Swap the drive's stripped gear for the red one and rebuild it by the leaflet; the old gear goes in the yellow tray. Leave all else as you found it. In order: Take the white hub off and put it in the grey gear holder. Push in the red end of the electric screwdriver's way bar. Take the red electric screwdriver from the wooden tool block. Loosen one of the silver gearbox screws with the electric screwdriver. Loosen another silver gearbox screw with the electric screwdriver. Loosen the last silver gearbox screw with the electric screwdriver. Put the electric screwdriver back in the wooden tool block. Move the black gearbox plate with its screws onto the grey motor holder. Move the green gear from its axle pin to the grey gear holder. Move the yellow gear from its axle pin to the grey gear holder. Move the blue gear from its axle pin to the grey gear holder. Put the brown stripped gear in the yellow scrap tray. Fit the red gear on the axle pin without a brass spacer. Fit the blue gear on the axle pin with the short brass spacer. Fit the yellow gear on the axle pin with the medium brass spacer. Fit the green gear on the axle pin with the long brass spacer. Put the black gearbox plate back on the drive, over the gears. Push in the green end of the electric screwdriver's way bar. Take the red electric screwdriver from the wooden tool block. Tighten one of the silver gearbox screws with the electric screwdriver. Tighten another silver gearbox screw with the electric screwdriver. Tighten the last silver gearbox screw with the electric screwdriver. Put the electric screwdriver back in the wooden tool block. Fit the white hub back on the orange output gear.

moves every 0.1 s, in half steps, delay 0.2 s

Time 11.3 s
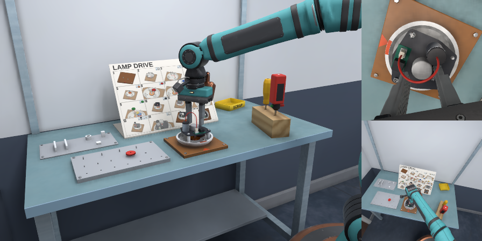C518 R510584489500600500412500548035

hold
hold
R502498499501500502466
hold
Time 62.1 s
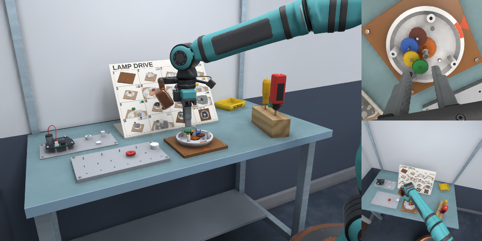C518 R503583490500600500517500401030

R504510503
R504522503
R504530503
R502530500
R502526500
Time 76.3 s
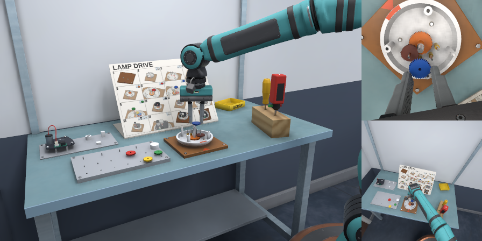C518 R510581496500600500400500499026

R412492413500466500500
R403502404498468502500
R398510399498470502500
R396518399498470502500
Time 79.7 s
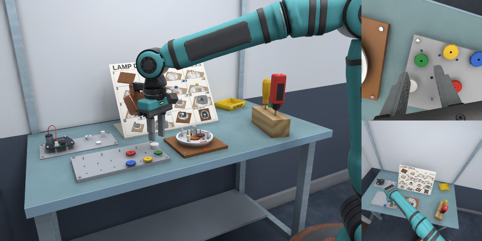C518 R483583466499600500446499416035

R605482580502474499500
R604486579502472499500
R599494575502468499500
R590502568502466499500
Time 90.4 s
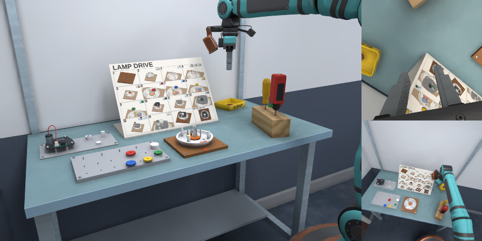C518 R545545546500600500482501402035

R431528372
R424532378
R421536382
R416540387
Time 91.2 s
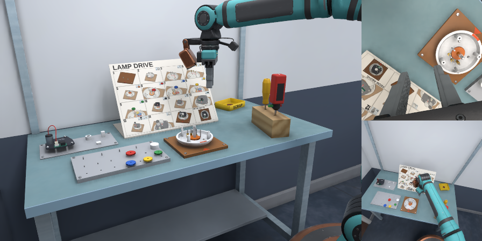C518 R521556506501600501482501402035

R399552407
R396554412
R393554416
R390556421
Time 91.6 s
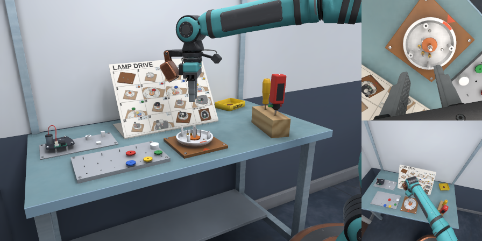C518 R504564490501600501482501402035

R388558425
R387558427
R384558432
R382560435
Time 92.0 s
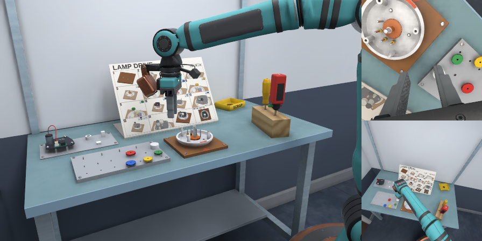C518 R486574477500600500482501402035

R383558440
R399552450
R418542462
R449526477
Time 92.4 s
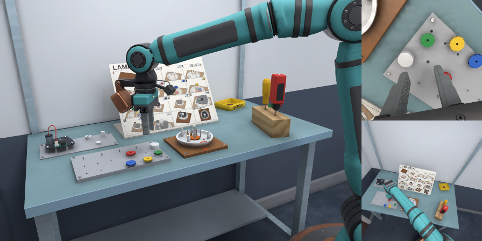C518 R467583466501600500482500402035

hold
R493502497
hold
hold
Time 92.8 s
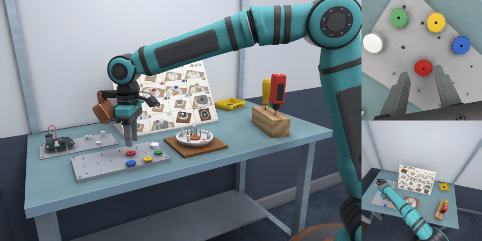C518 R458588462500600500482500402035

hold
hold
R501498504
hold
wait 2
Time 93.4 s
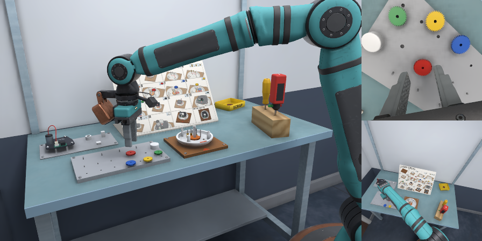C518 R458588463500600500482500402035

hold
R500520498
R499540496
R499550496
R500542498
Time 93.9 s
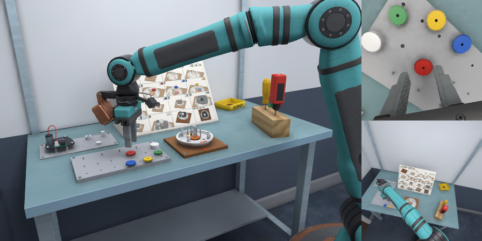C518 R458591462500600500482500402035

R502524500
hold
hold
hold
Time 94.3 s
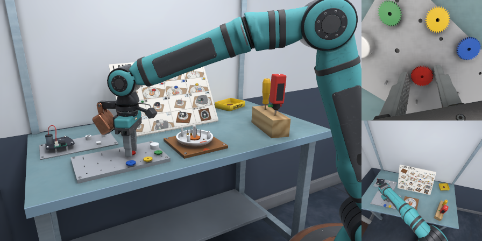C518 R457597462500600500482500402035

R502498500500500500465
hold
hold
hold
R502494502
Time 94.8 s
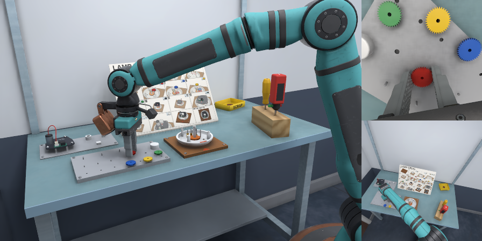C518 R458597462500600500482500402028

R504482501
R511466506
R534452516
R561446531
R590446544
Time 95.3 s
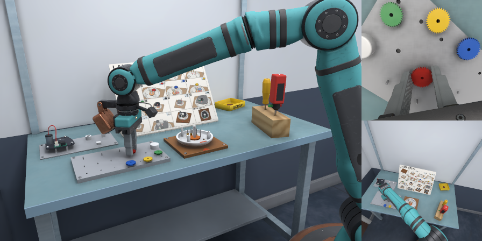C518 R458594463500600500482500402028

R608450553
R619456559
R621462561
R624466562
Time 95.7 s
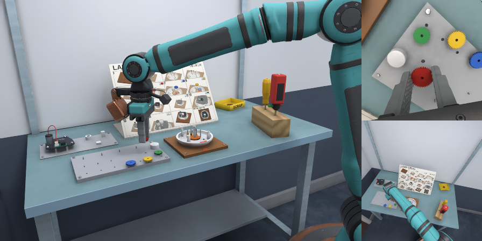C518 R473586470500600500482500402028

R623470560
R624474562
R623480560
R615490558
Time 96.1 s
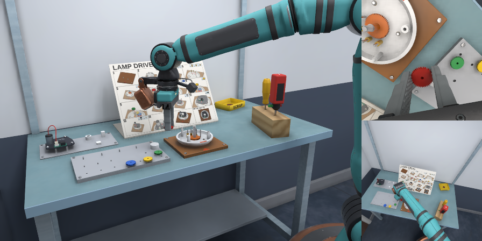C518 R493580480499600500482499402028

R601502550
R574516537
R547526522
R522522510
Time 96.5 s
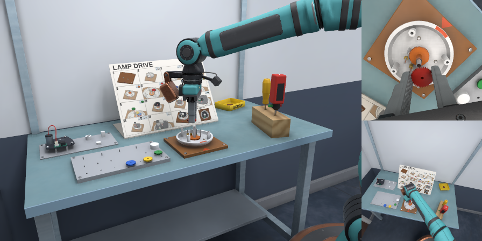C518 R511579490499600500482499402028

hold
hold
hold
hold
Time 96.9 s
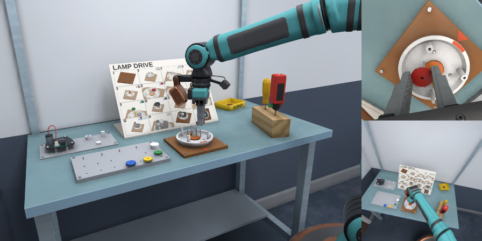C518 R515583492500600500482500402028

hold
R502498498
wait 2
R501504494
R501512492
R501518492
R501520496
R502518498
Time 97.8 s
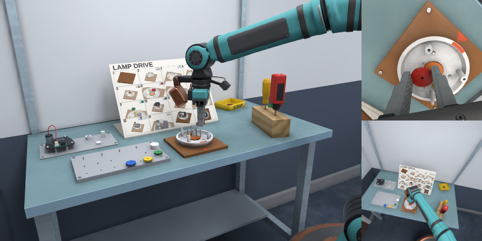C518 R515584491500600500482500402028

R502514500
hold
hold
hold
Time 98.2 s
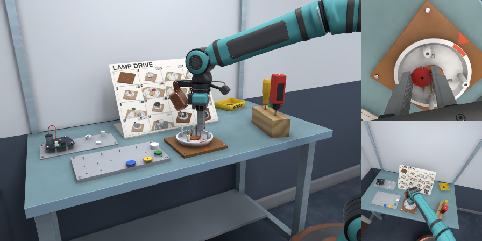C518 R515587491500600500482500402028

R502498500
R502494500
R502490500
R502488502
R502488502
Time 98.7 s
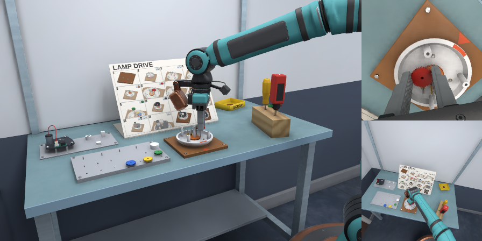C518 R515587491500600500482500402028

hold
hold
hold
R500502498
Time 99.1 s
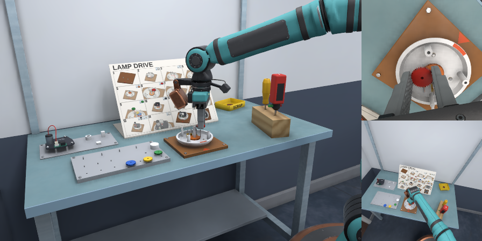C518 R515585491500600500482500402028

R500508498
R500512498
R500510498
R502506498
hold
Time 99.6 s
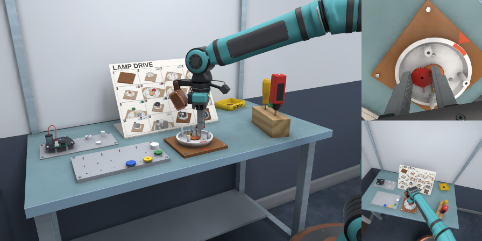C518 R515587491500600500482500402028

hold
hold
R502508500
R502518500
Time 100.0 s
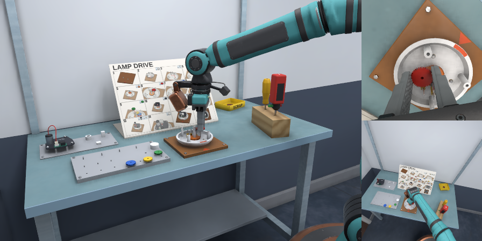C518 R515588491500600500482500402028

R502526500
R502528498
R502524498
R500518498
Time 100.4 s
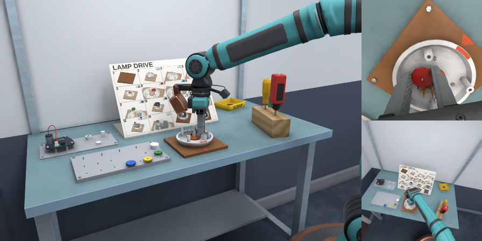C518 R515592491500600500482500402028

hold
hold
R502500500
hold
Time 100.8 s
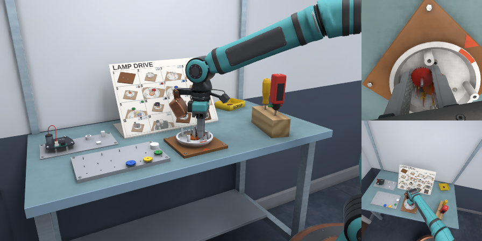C518 R515594491500600500482500402028

hold
R502500500500500500510
R502500500500500500506
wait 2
R502484498
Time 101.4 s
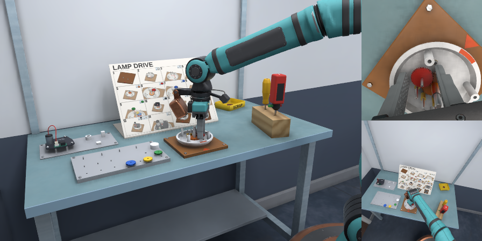C518 R515594491500600500482500402034

R502460498
R502436498
R502426498
R488432490500508500500
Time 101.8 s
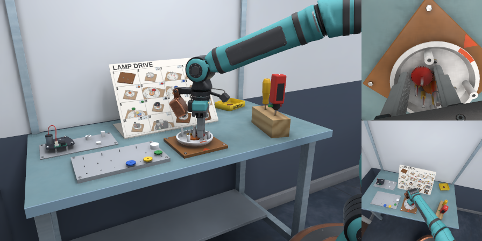C518 R515591491500600500482500402034

R469450475500522500500
R442470454500534500500
R417486433500538500500
R400496421500536500500
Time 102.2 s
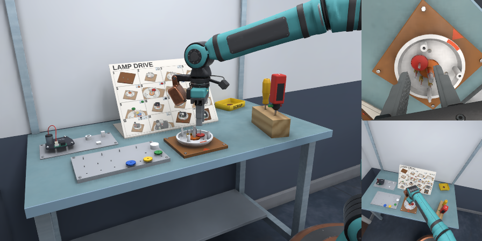C518 R512581489500600500475500403034

R393504415500532500500
R392508412500530500500
R392512411498528501500
R391516412498528501500
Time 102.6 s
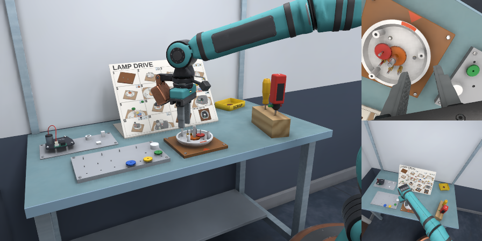C518 R496580476500600500456501410034

R390518413498528501500
R391520413498528501500
R392520414499530503500
R401522422500534503500
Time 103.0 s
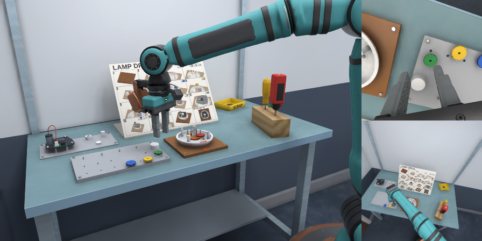C518 R477583462501600500441501419034

R417522434498540501500
R441518453499534501500
R467510474499522501500
hold
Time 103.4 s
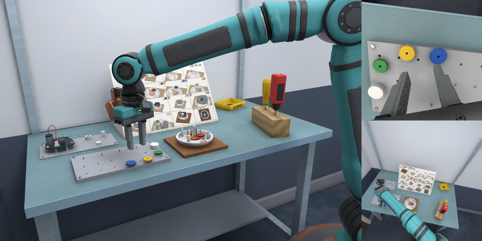C518 R461587449500600500426500432034

hold
R502498501500500500500
hold
R502502501
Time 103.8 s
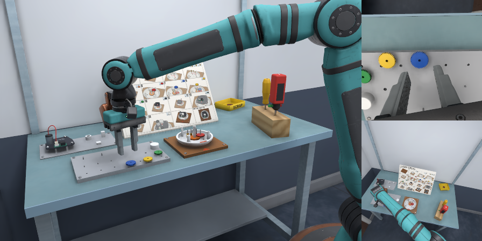C518 R458588446500600500422500437034

R503520500
R503538500
R503546500
R502540501
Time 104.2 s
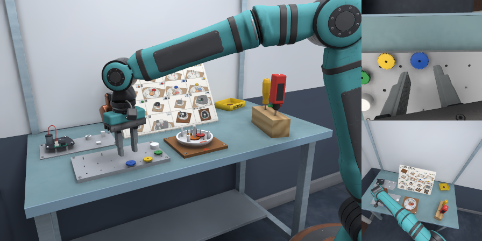C518 R458591446500600500422500437034

R502524501
hold
hold
hold
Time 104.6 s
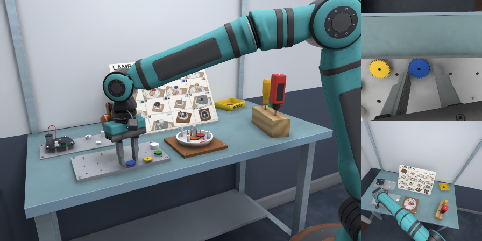C518 R458597447500600500422500437034

hold
hold
hold
R503498503
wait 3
R502498501500500500466
hold
hold
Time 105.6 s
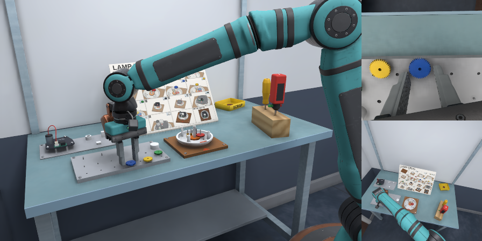C518 R458597447500600500422500437034

hold
R503494500
R504482501500504500500
R509468508500508500500
R528454525500520500500
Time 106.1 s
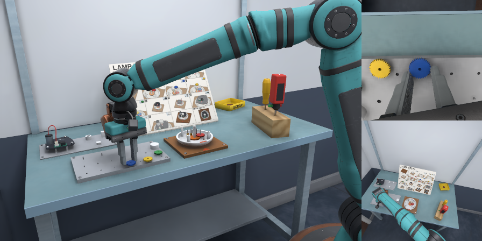C518 R458597447500600500422500437026

R550450546500530500500
R570450566500534500500
R584454580500532500500
R593460587500530500500
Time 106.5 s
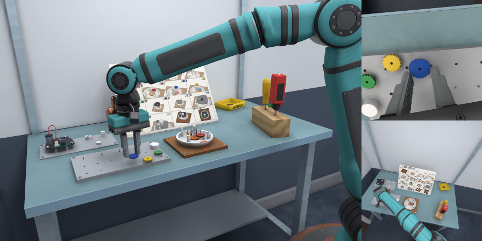C518 R463590451500600500415500447026

R596464591500528500500
R597466590502526501500
R596470591503524499500
R598474593503524499500
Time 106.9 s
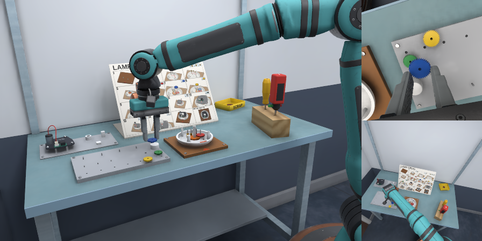C518 R478584466500600499407499463026

R597476592501526498500
R600482593501528498500
R596486591501530498500
R590496585502532498500
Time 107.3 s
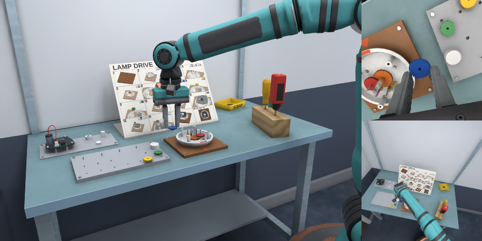C518 R494579481500600499403499477026

R579506574502534500500
R558518553502530500500
R536526533502522500500
R516522514502512498500
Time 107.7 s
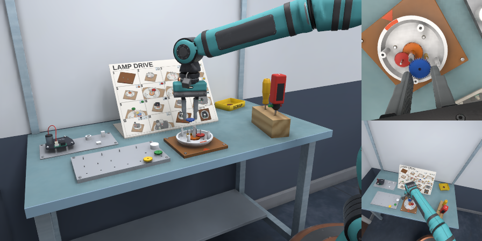C518 R508579495499600500400499496026

R506512504500506498500
hold
hold
hold
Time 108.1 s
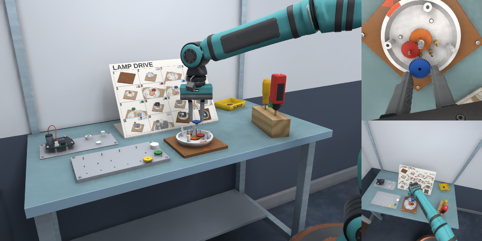C518 R511583498500600500400500503026

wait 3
R502498498
hold
hold
R500504496
R500512494
R500518494
R500520496
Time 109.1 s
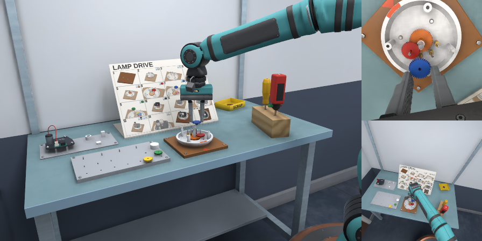C518 R511584497500600500400500504026

R500516498
R502512498
R502506498
R502502498
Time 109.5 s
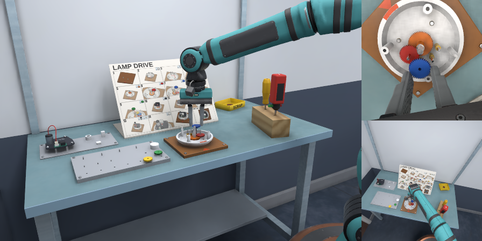C518 R511587497500600500400500504026

hold
hold
R502510500
R502522500
R502528500
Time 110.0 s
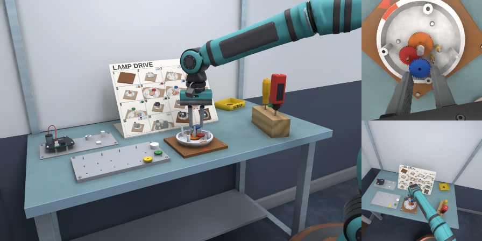C518 R511587497500600500400500504026

R500524498
R502514498
R502506498
hold
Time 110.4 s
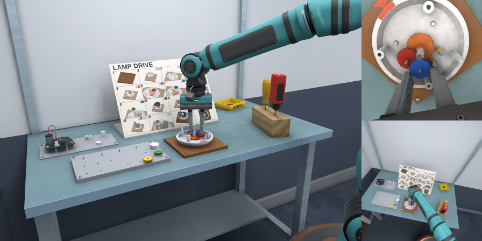C518 R511592497500600500400500504026

hold
R502500500500500500510
R502500500500500500505
hold
